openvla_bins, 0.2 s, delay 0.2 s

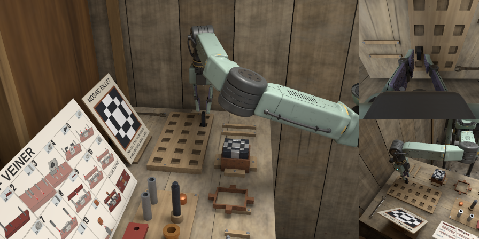R 82 -45 1288, 4 88 48, -98 -5 19, 24. Base. Camera 675, -4 -88 -48

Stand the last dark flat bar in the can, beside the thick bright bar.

128 133 131 128 126 127 50 128 128 128
